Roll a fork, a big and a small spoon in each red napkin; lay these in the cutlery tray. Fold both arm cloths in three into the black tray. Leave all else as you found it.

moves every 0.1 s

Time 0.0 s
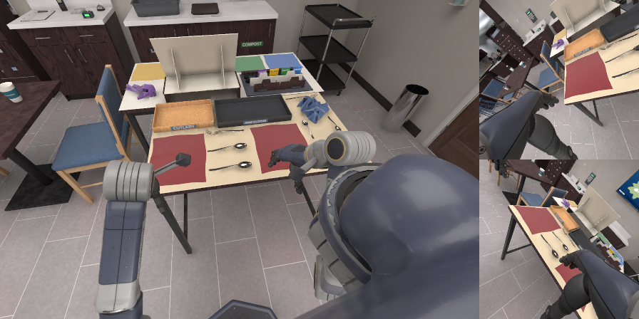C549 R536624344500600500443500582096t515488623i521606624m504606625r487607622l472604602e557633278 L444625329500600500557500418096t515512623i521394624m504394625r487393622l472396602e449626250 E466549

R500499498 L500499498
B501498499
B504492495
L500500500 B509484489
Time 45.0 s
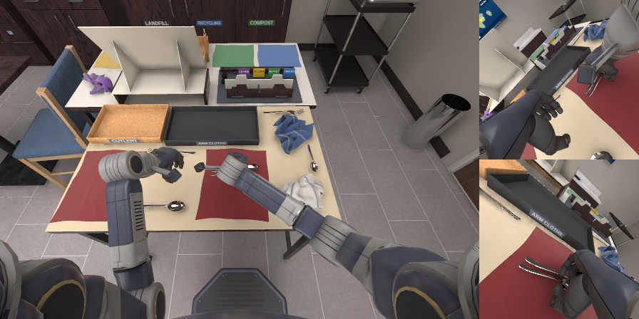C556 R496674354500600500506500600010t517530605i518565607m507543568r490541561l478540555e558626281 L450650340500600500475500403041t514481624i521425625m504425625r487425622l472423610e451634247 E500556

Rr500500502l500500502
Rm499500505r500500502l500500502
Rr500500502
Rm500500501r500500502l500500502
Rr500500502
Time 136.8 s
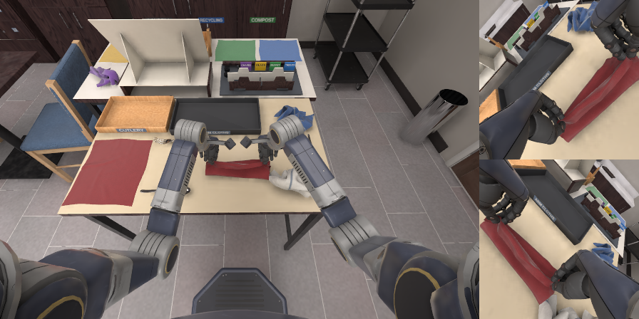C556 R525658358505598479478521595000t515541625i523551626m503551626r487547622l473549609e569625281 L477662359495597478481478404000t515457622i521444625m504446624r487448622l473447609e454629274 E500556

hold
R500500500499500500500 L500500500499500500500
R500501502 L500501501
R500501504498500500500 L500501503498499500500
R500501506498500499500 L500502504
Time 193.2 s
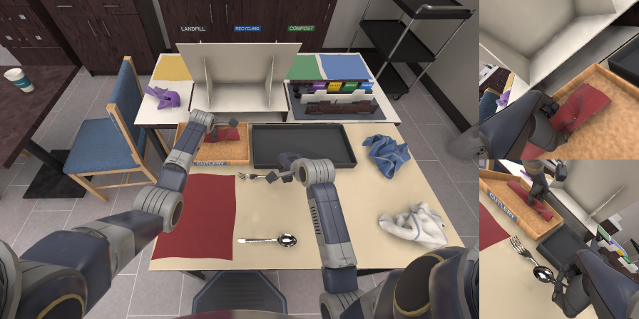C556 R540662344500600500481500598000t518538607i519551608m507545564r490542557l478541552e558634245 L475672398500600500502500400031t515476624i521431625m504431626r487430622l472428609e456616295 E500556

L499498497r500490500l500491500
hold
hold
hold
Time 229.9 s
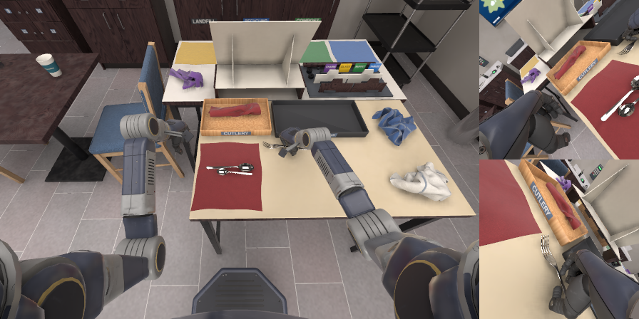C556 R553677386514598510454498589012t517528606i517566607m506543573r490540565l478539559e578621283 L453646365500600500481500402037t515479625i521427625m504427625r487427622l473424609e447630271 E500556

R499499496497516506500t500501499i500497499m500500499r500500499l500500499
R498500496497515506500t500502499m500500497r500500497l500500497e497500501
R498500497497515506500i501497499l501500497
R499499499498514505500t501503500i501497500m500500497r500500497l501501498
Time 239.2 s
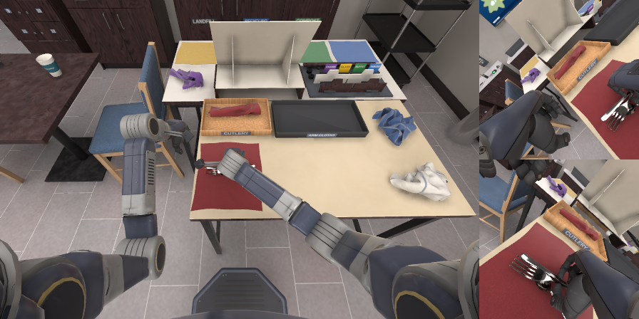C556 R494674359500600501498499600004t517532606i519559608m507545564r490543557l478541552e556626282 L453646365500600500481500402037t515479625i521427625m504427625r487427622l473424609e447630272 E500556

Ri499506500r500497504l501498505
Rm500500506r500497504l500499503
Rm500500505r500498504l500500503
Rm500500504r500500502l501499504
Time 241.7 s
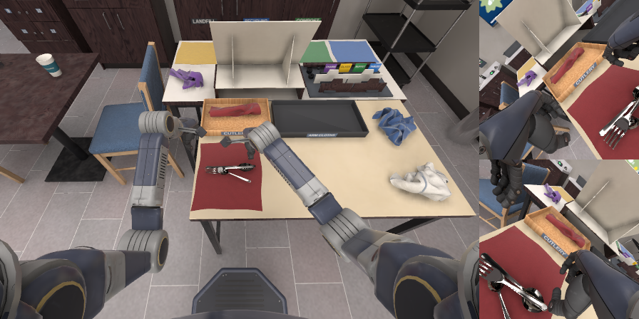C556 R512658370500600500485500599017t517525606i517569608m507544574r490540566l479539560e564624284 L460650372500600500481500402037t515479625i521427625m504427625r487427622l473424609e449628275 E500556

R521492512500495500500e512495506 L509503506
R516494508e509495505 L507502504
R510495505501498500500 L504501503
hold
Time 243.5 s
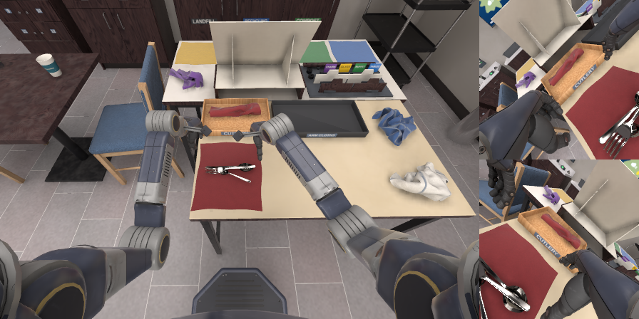C556 R518656374500600500481500598096t515488623i521604625m504606626r487606621l472603603e568623285 L463651374500600500481500402037t515479625i521427625m504427625r487427622l473424609e449628277 E500556

hold
Rl500501500
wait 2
R498501496
R495503493500501500500t500501501i501500500m500499500r500499500l500499501
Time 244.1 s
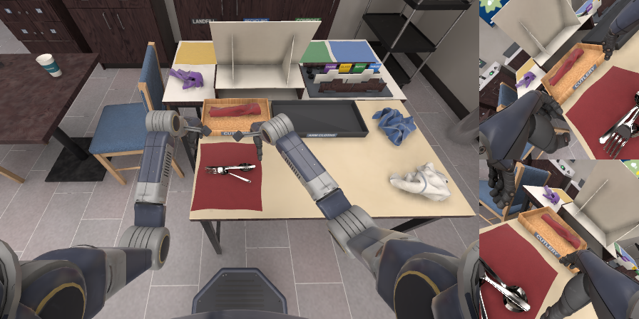C556 R518657373500600500481500598096t515488623i521604625m504606625r487606621l472605602e568623285 L463651374500600500481500402037t515479625i521427625m504427625r487427622l473424609e449628277 E500556

R492505489500503500500
R489506486500504499500t500503501i500499500m500497500r500498500l500498501
R487508483500504499500m500498500
R486509481501504500500t500502501m500497500r500498500l500499501
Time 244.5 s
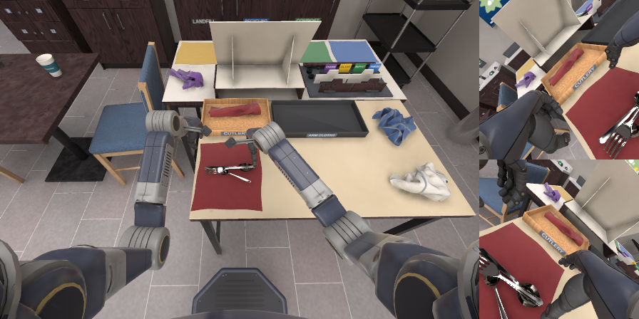C556 R513660368500600500486500599096t515490624i521600626m504604625r487604621l472602603e565625282 L463651374500600500481500402037t515479625i521427625m504427625r487427622l473424609e449628277 E500556

R486509481501504500500t500506501i500502499m501500500
R487509481500504500500t500502500m500498500r500498500
R488510483500504500500t500504501m500499500l500499501
R490510486500504500500t500507502i500502500m500498500
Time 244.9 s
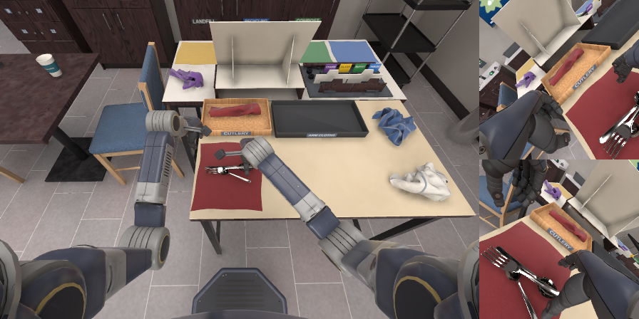C556 R508663361500600500492500600092t515493624i521598627m504602625r488603621l472601604e563628277 L463651374500600500481500402037t515479625i521427625m504427625r487427622l473424609e449628277 E500556

R493510490500503500500t500507502i500501500
R496510494500502500500t500497499i500505498m500499500
R498511496t500499500i500502500m500499500
R499511498500501500500t500503500i500499500m500498500
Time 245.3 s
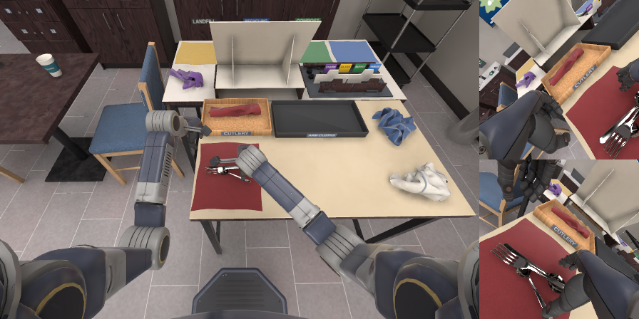C556 R505668358500600500496500600088t515497626i521599626m504601625r488602621l472601604e562628275 L463651374500600500481500402037t515479625i521427625m504427625r487427622l473424609e449628277 E500556

R499510498500502500500t500496499i500502499m500501500
R499509499m500501500
R500508501
R500506503500501500500
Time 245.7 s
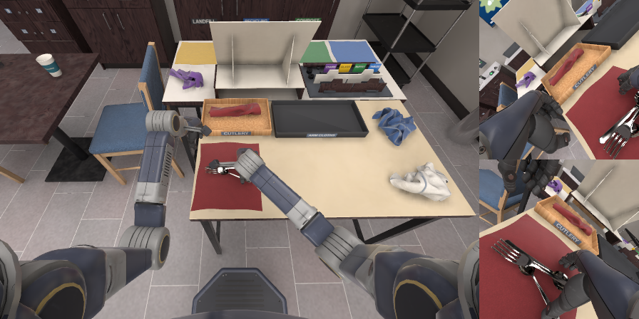C556 R505673358500600500497500600093t515494625i521602625m504601625r488602621l472601604e561629275 L463651374500600500481500402037t515479625i521427625m504427625r487427622l473424609e449628277 E500556

R500502505
R500500507
R500499508
R500500508
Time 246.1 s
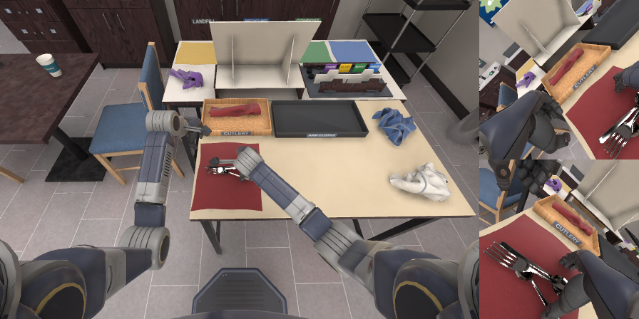C556 R505674360500600500498500600094t515493625i521602625m504601625r488602621l472601604e560628277 L463651374500600500481500402037t515479625i521427625m504427625r487427622l473424609e449628277 E500556

R500499507
R500499506
R500499504
R500499503
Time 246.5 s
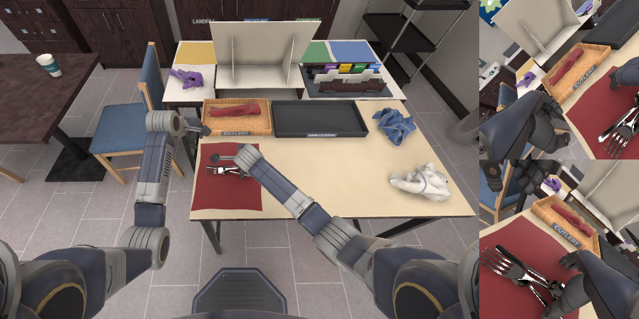C556 R505674364500600500498500600094t515493624i521602625m504601625r488602621l472601604e560626280 L463651374500600500481500402037t515479625i521427625m504427625r487427622l473424609e449628277 E500556

hold
hold
hold
R501498499i500499500m500499500r500499500
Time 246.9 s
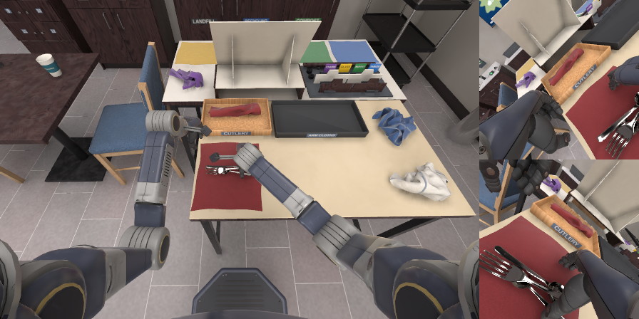C556 R505674364500600500498500600094t515493625i521602625m504601625r488602621l472601604e560626280 L463651374500600500481500402037t515479625i521427625m504427625r487427622l473424609e449628277 E500556

R501496498500499500500t500502500i500497500m500498500r500497500l500499501 L501500500
R502493498t500504501i500497501m500499500 L501501500501499501500
R502491497500498500500t500502500i500497500m500497500r500496500 L501502500
R502489498t500502500i500498500m500499500l500498501e505499503 L501502501
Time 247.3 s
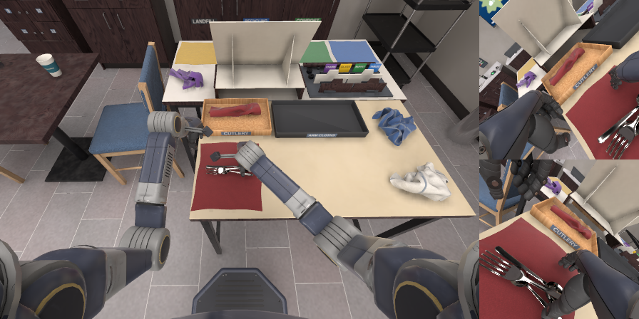C556 R505671364500600500496500600088t515496625i521598626m504599625r488599621l472599605e561626280 L463652374500600501482500402037t515479625i521427625m504427625r487427622l473424609e449628276 E500556

R503489499500498500500t500505501i500497500m500499500r500496500l500497501 L501502502
R504489502500497500500t500503500i500497500m500496500 L502504502
R505491505500497500500t500499500i501500500m500499500r500496500l500498501 L502505502t500501500m500499500r500499500
R507492509500497500500t500503500i500498500m500499500 L502506502
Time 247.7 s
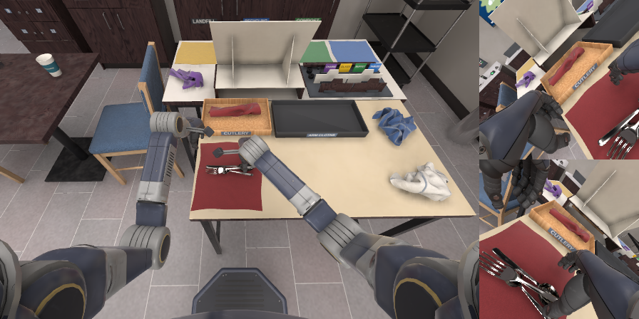C556 R507667366500600500492500600083t515498625i521595626m504596625r488594621l473593608e562626281 L464654376500600501482500402038t515479625i521427625m504427625r487426622l473424609e449627277 E500556

R508492512500496500500t499503499i500496500m500495500r500494500l500497501 L502506503l500499500
R509492514500495500500t500508499i500496500m500495500 L502507504
R510493514500495500500t500508499i500493500m500492500r500494500 L503507504i500499500
R510494514500496501500t500503500i500496500m500495500r500496500l500496501 L503507503
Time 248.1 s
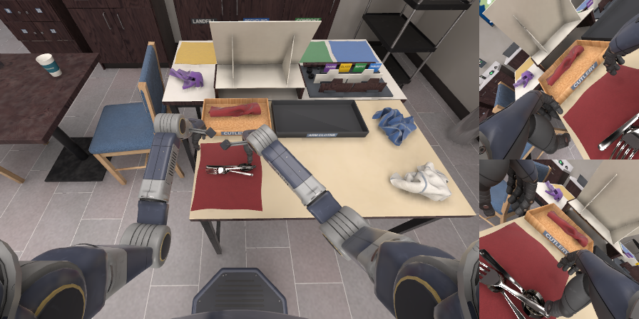C556 R511664372500600500485500599067t515507624i521588626m504589625r488587621l473590609e564623285 L465657378500600500481500402039t515480625i521426625m504426625r487426622l473423609e450627278 E500556

R508494513500496501500t500504500i500496500m500495500r500495500l500494500 L503507503
R508496512500496500500t500504500i500496500m500495500r500496500 L502508503
R507499510500497500500m500495500r500495500l500496500 L502508504500500500500
R505503509500498500500t500504500i500496500m500495500 L503508504
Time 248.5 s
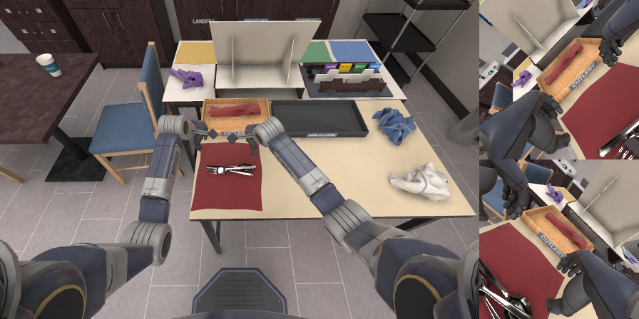C556 R514663377500600499480501598058t515511624i521584626m504583625r488581621l473583609e566621288 L466661380500600500481500402039t515480625i521426625m504426625r487426622l473423609e450627279 E500556

R504506508t500504500i500496500m500495500r500496500l500496500 L504509504
R503507508500499500500t500504500i500495500m500495500 L503509504
R503507508t500504500i500495500m500495500r500496500l500496500 L503509504499500500500
R503507508500499500500t500504500i500495500m500496500 L503509504
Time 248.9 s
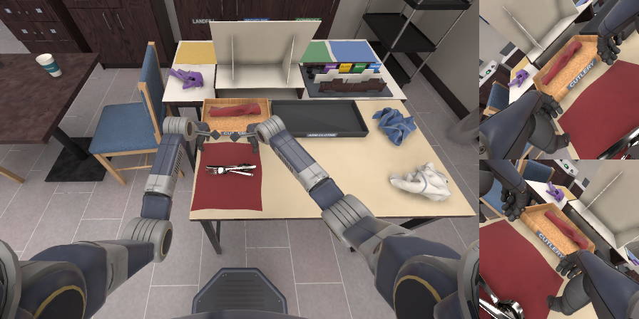C556 R515666381500600499479501598048t515515624i521579626m504578625r488578621l473579609e565620290 L467665382499600499481499402039t515480625i521426625m504426625r487426622l473423609e450626281 E500556

R504507507500499500500t500501500i500499500m500499500r500497500l500498500 L503509504
R503507505500499500500t500506499i500496499m500498499 L503509502
R502508503500499500500t500501500i500498500m500499500l500499500 L502508501
R501508501t500504500i500496500m500498500 L501508500
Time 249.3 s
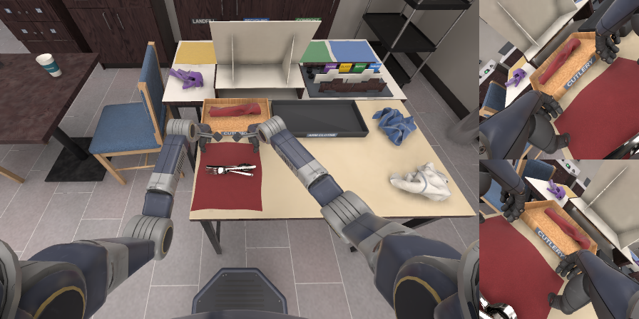C556 R517670384500600498477502597041t515519624i521575625m504575625r488575621l473577609e565618292 L468670383499600499481499402039t515480625i521426625m504426625r487426622l473423609e451625282 E500556

R500508500t500499500i500501500m500501500 L501508500
R500507499t499500500i501500500m500499500 L500508499
R500507499t500499500i500501500 L500507499
R500505499 L500505499
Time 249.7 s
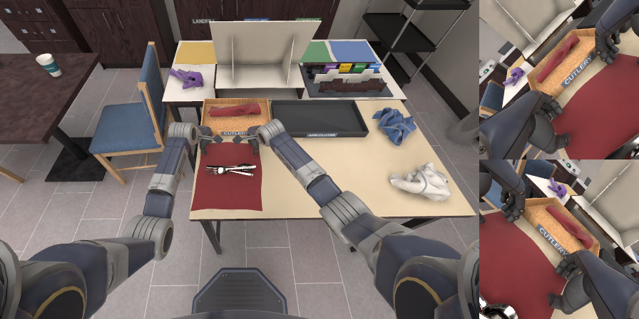C556 R516673384500600499477501597040t515519624i521575625m504574625r488575621l473577609e564619292 L468673384500600499481499402039t515480625i521426625m504426625r487426622l473423609e451625282 E500556

R500503499 L500503499
hold
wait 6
R501500498 L501500499
R501502498 L501502499
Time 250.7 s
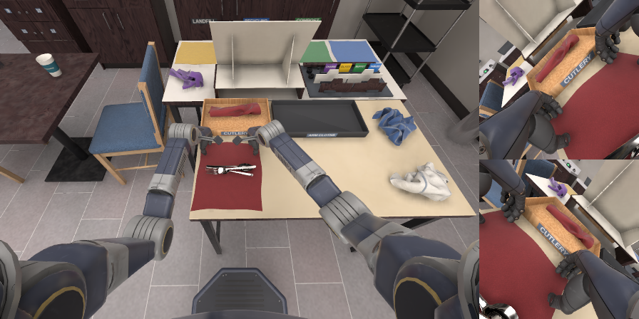C556 R516674384500600499477501597040t515519624i521575625m504574625r488575621l473577609e564619292 L468674384500600499481499402039t515480625i521426625m504426625r487426622l473423609e451625282 E500556

R500503499i500499500 L500503499
R500503499m499501500 L500504498
R500504499 L500505498
L500506498
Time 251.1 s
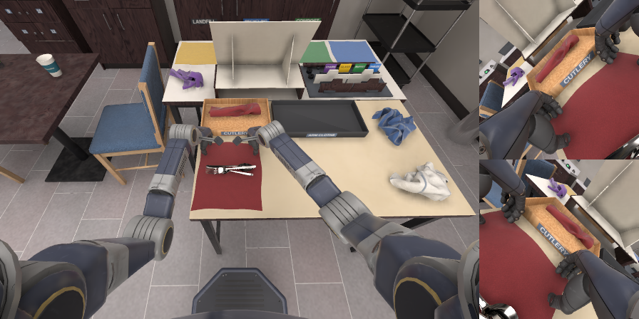C556 R516674385500600500477500597040t515519624i521574625m504574625r488575621l473577609e564619293 L468674384500600500481500402039t515480625i521426625m504427625r487426622l473423609e451625282 E500556

Rm500501501 Lm500499500
Ri501500500
hold
Rt500501500 Lt501500500
Rm500502501 Li500499501
R501504497t500505500i500496500m500496500r500496500l500496500 Lt501495500i500504501m500504501r500505500l500504500
L499506497i500504500
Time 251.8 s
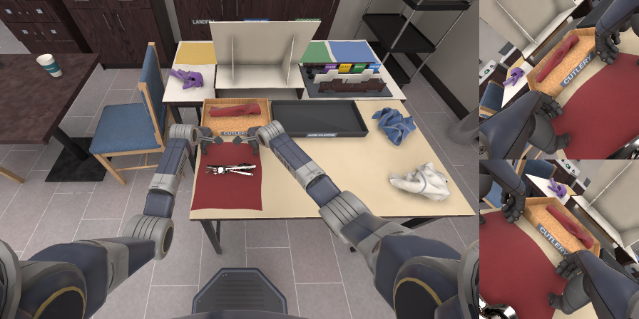C556 R516674385500600500477500597039t515519624i521573625m504573625r488575621l473576609e564619293 L468674385500600500481500402039t515480624i521427625m504426625r487426622l473424609e451625283 E500556

R501504496i500496500m500495500r500496500l500495500 L499506495t500495500i500506500m500505500r500506500l500504500
R501504496t500504500i500496500m500496500r500496500l500495500 L499506494t500495500i500506500m500506500r500506500l500505500
R501504496t500504500i500496500m500496500r500496500l500495500 L499506494i500505500m500505500r500506500
R501504496t500504500i500496500m500496500r500496500l500495500 Lt500495500i500506500m500505500r500506500l500505500
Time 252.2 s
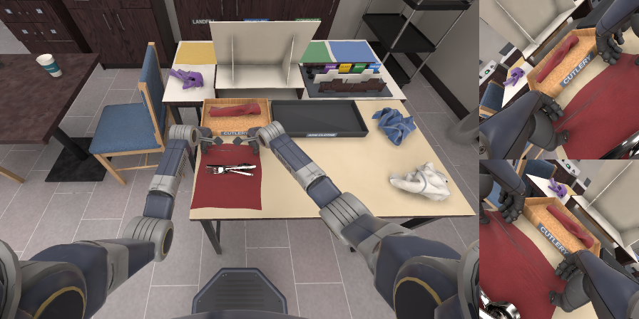C556 R516674384500600499477501597028t515524624i521568625m504567625r488569621l472569609e564619292 L468674384500600501481501402025t515474625i521433626m504434625r487435622l473430609e451626282 E500556

R501504496t500504500i500496500m500496500r500496500l500495500 L498507494t500495500i500506500m500505500r500506500l500505500
R502505496t500504500i500496500m500496500r500496500l500495500 Lt500495500i500506500m500505500r500506500l500505500
R502505496t500505500i500495500m500496500r500496500l500495500 L498507494498500501500t500495500i500506500m500505500r500506500l500505500
R502504496t500505500i499495500m500496500r500496500l500495500 Lt500494500i500507500m500505500r500506500l500505500
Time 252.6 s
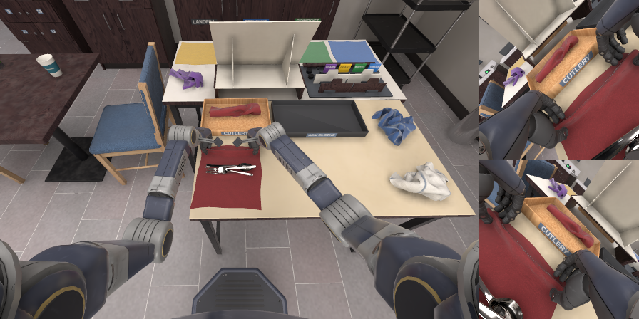C556 R517674383500600499477500597020t515528624i522565626m504562625r488563621l472563609e564620291 L468674383500600501481500402014t515469625i521439626m504440626r487443622l473437609e451626281 E500556

R502504496t500505500i499495500m500496500r500496500l500494500 L498507494t500494500i500507500m500506500r500506500l500505500
R502505496t500505500i499494500m500496500r500496500l500494500 Lt500494500i500502500m500506500r500506500l500505500
R502505495498500499500t500505500i500493499m500496500r500496500l501494500 L497508494t500494500i499500499m500506500r500506500l500505500
Rt500505500i500492499m500496500r500496500l501494500 L497508493t500494500m500506500r500505499l500505500
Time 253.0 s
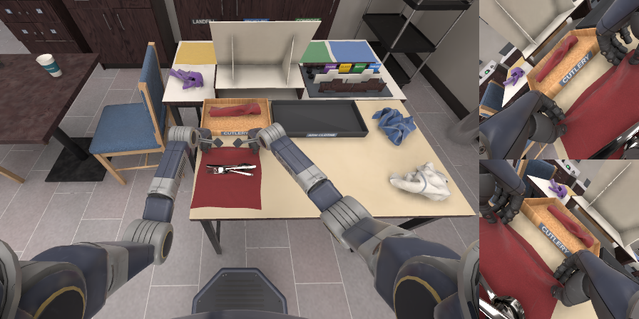C556 R517674382500600499477500597009t515534625i521560626m504557625r488558621l472555609e565620290 L468674382500600501481501402002t515462625i522442626m504447626r487450622l473443609e451626280 E500556

R503505496t500505500i500493499m500496500r500496500l500494500 Lt500493499m500506499l500505500
R503505495t500505500i499494500m500496500r500496500 L497507494t500494500l500506500
Rt500505500i499494500m500496500r500496500 Lt500497499i500501500m500502499
R503505496t500506500i499493499m500495500r500495500 L498508494t500493497i500504499m501504498
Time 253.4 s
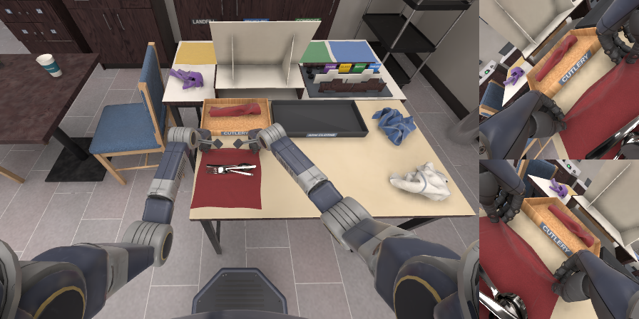C556 R517674382500600499476501597000t515539625i521555627m504552625r488553621l472549610e565621290 L468674382500600500481500402000t516457626i521442626m504449626r487453621l473450610e451627279 E500556

R503505495t500507500i500496499m500495500r500495500 L497508494t500487496i500509498m501507498
R503505495m500495499r500495500 L497507494497500501500t500487496
R503505495498501499500t501508497i499492498m500497499 L498507493m500507498
R503505496t501515495i499489496m500494498 L498508493
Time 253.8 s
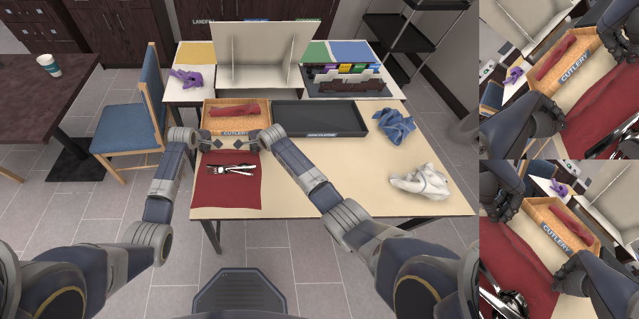C556 R517674380500600498477502597000t515539626i521553626m504551626r488548622l472549609e565621289 L468674381499600499481499402000t516457625i521443626m504450627r487453621l473451609e451627279 E500556

R503505496t501517495i499488496 L497508494
R503504496t501517495 L497508494498499500500
R503504496 L497507494
Rt501518494m501494497
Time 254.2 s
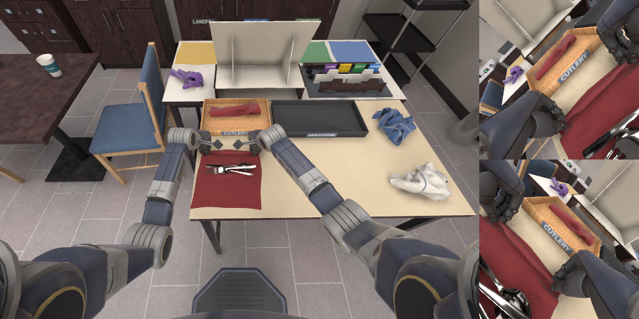C556 R517674380500600498477502597000t515539626i523551626m503550626r488547622l472549609e565621289 L468674380499600499482499402000t516457625i521443626m503451626r487453621l473451609e451627278 E500556

hold
hold
R503501498t501521493i497488495m501493497 L497504496t500484494i499509497m501506497
R503497497500500500500t501522493 L496500496500500500500t500483494
R503494497501500500500 L496496495m501507497
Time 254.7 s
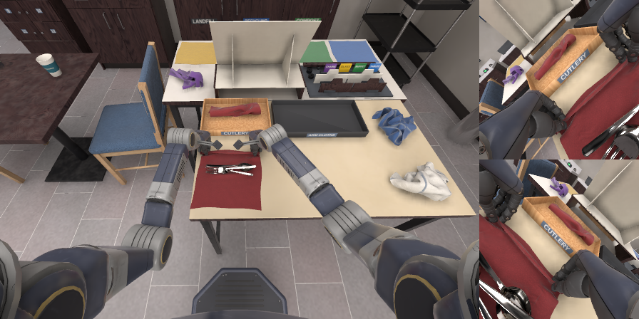C556 R517673379500600498477502597000t514539626i521551626m504550627r488547622l472549609e565622288 L468674379499600499481499402000t517457625i521443626m504451626r487453621l473451609e451628277 E500556

R503492497 L497493495
R503490497501500499500 L497491495t500483494i499512496
R503489496 L497490495501500500500t500482493
R503490495501501500500 L497490495
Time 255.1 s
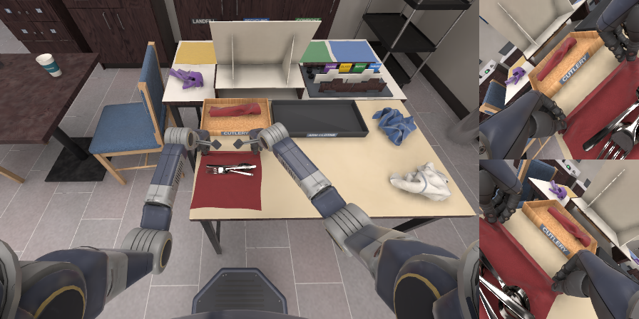C556 R517669377500600499477501597000t514539626i520551626m504550627r488547622l472549609e566622286 L468670377500600500481500402000t517456625i522443627m504451627r487453621l473451609e450628275 E500556

R503491495501501500500 L497490494
R503491494501500500500 L497491493501500500500
R503491493502500500500 L497492491
R503491492 L497491491501500500500
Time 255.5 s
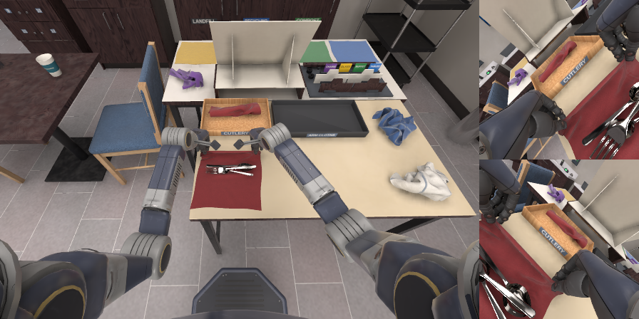C556 R517666375499600502477498597000t514539626i520551626m504550627r488547622l472549609e567624283 L468666374500600501481501402000t517456625i522443627m504451627r487453621l473451609e450629273 E500556

R503491492 L497491491
R503491492501500499500 L497492490501499500500
R503492491502500500500 L497492490502499500500
R502494490502500500500 L497494490502500500500
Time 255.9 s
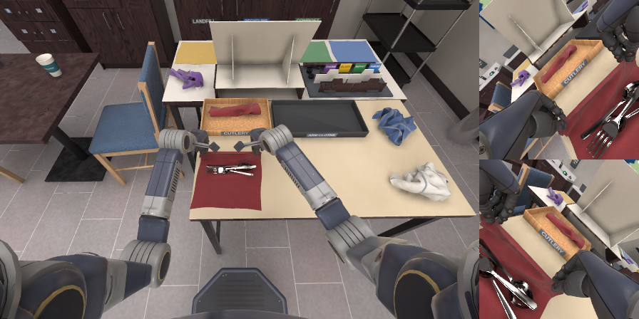C556 R518662372499600503477497597000t514539626i520551626m504550627r488547622l472549609e567625280 L468663371501600503481503402000t517456625i522443627m504451627r487453621l473451609e450631269 E500556

R503496489502500500500 L497496489502500500500
R503498489502500500500 L497497488502499500500
R503498488502500500500 L497498487502499500500
R503498488502500500500 L498498487502500500500
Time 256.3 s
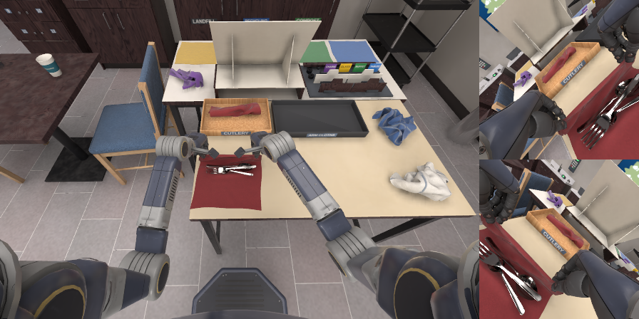C556 R518661367498600507477493597000t514539626i520551626m504550627r488547622l472549609e567628274 L468662366502600506481506402000t517456625i522443627m504451627r487453621l473451609e450632264 E500556

R503499488502500500500 L497498488502500500500
R503499488502500500500 L497498488502500500500
R503499488503501500500 L497499487502499500500
R502500489 L497500488503499500500
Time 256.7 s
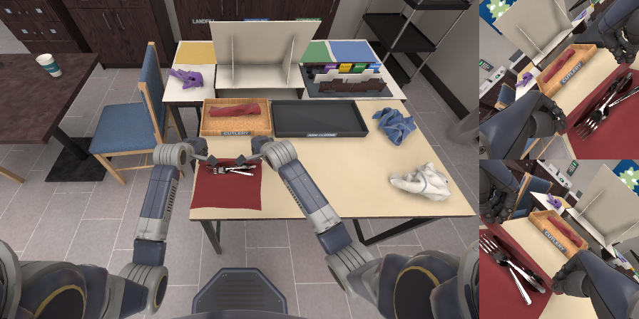C556 R518661363498600510477490597000t514539626i520551626m504550627r488547622l472549609e566630267 L468661361502600509481509402000t517456625i522443627m504451627r487453621l473451609e450633257 E500556

R502502489502500500500 L497502489
R503503490502500500500 L497504489502500500500
R503504490503500500500 L497504489503500500500
R503504490 L497504489
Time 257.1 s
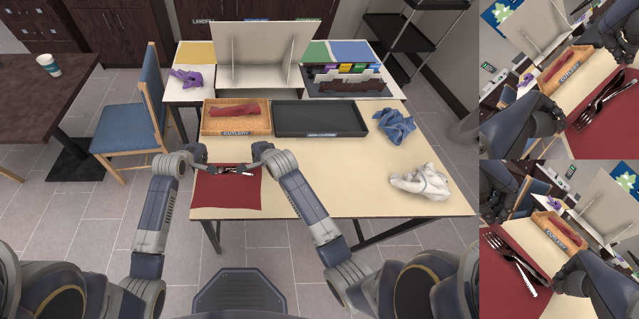C556 R518663359497599513477487596000t514539626i520551626m504550627r488547622l472549609e564632260 L468663357503599513481513403000t517456625i522443627m504451627r487453621l473451609e450634251 E500556

R503504490502500500500 L497504490502499500500
R503504490503500500500 L497504490502499500500
R503503491 L497504491502500500500
R503502494 L497503493502500500500
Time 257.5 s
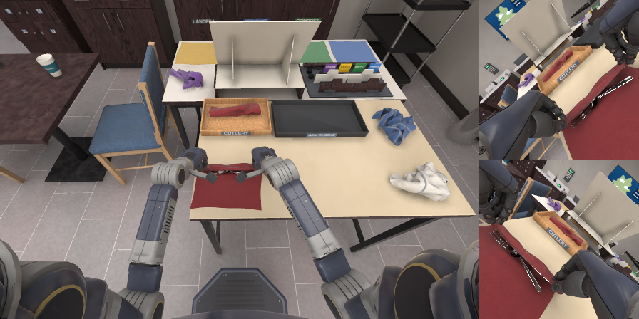C556 R518664354496599516477484596000t514539626i520551626m504550627r488547622l472549609e562633253 L468664353503599516481516403000t517456625i522443627m504451627r487453621l473451609e450634245 E500556

R503501496501500500500 L497502495
hold
hold
R502500500
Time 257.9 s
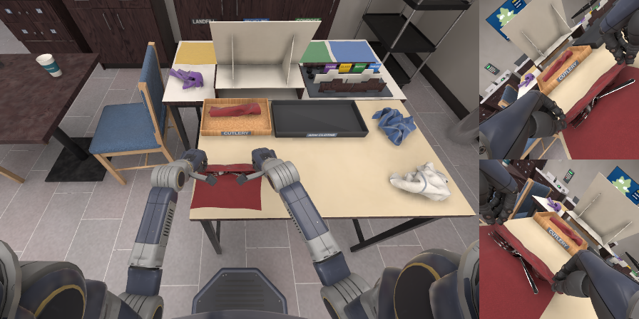C556 R518665354496599516477483596000t514539626i520551626m504550627r488547622l472549609e561634251 L468665352504599516481517403000t517456625i522443627m504451627r487453621l473451609e450634244 E500556

hold
hold
hold
R503500498 L498500499
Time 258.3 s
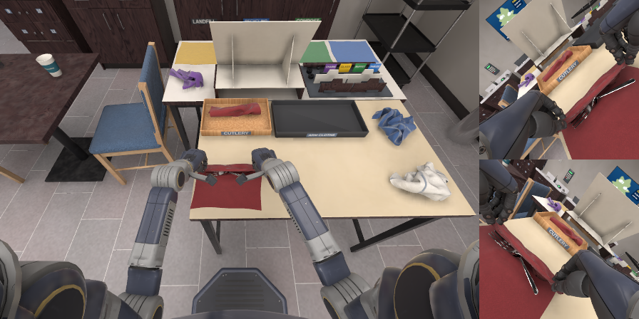C556 R518665354496599516477483596000t514539626i520551626m504550627r488547622l472549609e561634251 L468665352504599516481517403000t517456625i522443627m504451627r487453621l473451609e450634244 E500556

R502501497 L498501498
R502502495 L498502497
R501502493501501499500 L497502496
R501503492 L498503496501499501500
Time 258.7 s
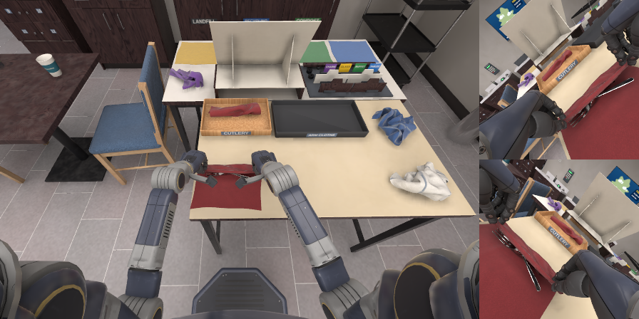C556 R518666351496598517478483596000t514539626i520551626m504550627r488547622l472549609e560634249 L468666351503599516481517403000t517456625i522443627m504451627r487453621l473451609e450634243 E500556

R500503492 L498503496
R501503492 L498503495
R501503492 L498503496
R500504492 L499503496
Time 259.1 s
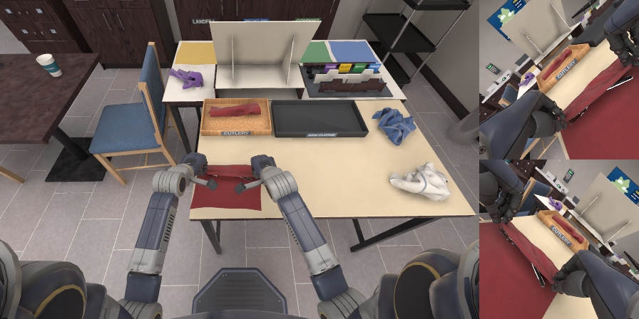C556 R517668348497598517478483596000t514539626i520551626m504550627r488547622l472549609e558634245 L468667350503598517481517403000t517456625i522443627m504451627r487453621l473451609e450634241 E500556

R500504493 L499503496
R501504493 L499503496
R501504494499500500500 L499504496
R500505495498500499500 L499506496499499500500
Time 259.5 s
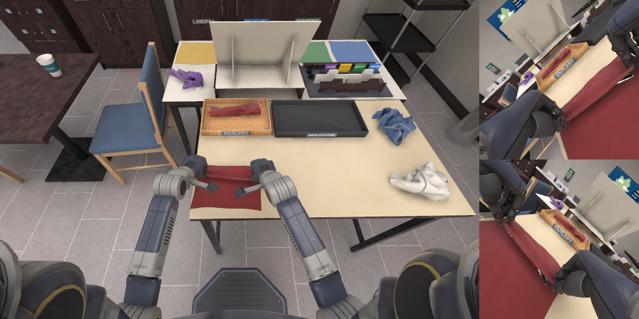C556 R517670346497599516478483596000t514539626i520551626m504550627r488547622l472549609e556634241 L468669349503599517482517403000t517456625i522443627m504451627r487453621l473451609e450633239 E500556

R500506496497500499500 L499506496
R501506497497500499500 L500506496498500501500
R501506497497500499500 L500507497
R500506498497500500500 L499506497499500500500
